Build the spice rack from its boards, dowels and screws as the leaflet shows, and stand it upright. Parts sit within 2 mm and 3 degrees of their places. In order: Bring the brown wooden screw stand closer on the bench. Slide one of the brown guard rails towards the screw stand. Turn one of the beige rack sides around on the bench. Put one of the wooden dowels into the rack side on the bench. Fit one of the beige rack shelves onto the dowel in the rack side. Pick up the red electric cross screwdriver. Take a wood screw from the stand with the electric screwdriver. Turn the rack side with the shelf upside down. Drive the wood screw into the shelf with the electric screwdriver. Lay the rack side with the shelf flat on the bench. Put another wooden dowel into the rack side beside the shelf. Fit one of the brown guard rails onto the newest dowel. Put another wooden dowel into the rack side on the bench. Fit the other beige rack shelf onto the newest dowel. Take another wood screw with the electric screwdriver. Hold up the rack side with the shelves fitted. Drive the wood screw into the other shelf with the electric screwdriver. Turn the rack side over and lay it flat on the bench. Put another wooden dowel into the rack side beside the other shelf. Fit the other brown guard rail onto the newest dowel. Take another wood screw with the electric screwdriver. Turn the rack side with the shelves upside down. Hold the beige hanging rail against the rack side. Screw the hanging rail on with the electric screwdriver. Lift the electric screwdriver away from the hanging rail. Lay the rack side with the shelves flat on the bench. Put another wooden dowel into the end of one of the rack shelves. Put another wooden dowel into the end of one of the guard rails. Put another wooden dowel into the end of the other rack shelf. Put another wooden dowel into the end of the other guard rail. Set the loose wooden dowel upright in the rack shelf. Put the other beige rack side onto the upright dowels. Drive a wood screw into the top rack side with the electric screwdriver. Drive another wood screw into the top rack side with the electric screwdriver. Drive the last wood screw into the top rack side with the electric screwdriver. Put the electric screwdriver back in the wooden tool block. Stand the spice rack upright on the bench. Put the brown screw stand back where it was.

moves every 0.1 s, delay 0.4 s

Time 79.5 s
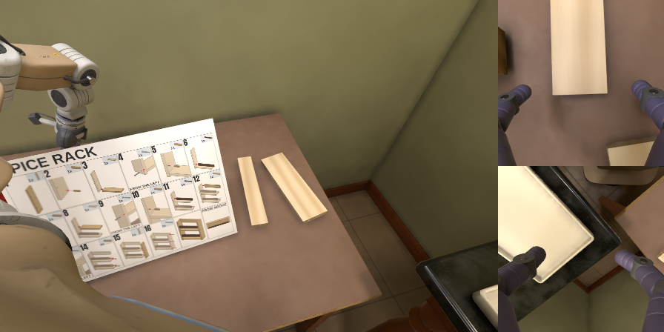C549 R597568264500600500415500552070t500456646i500543647e611491210 L371632374452588494488500599102t500559646i500441646e406544332

L495520495e504518501
L496521496e503520499
L497519496501500500500e503519500
L499515498e505515500
L500512498
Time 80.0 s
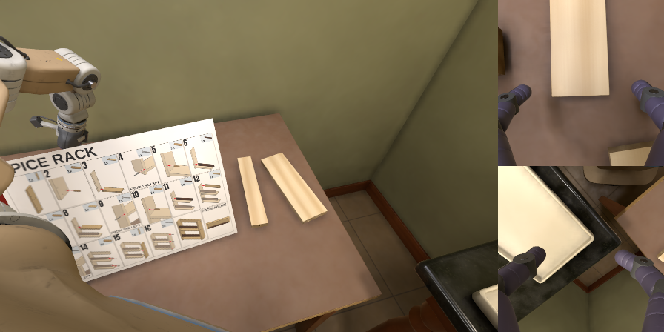C549 R597568264500600500415500552070t500456646i500543647e611491210 L370637373452587494488500599102t500559646i500441646e407548332

L501510498
L501505499
hold
hold
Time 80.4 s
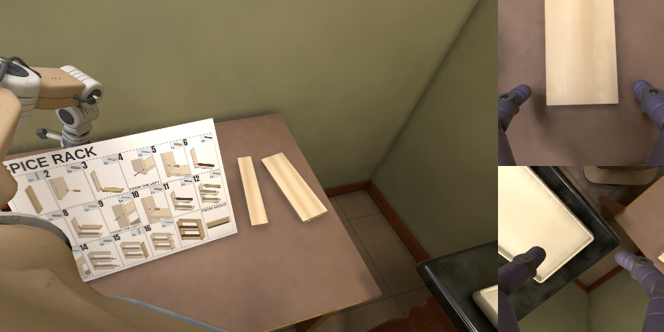C549 R597568264500600500415500552070t500456646i500543647e611491210 L369645372451587494488500599102t500559646i500441646e408555332

hold
Lt500493500i500506500
hold
hold
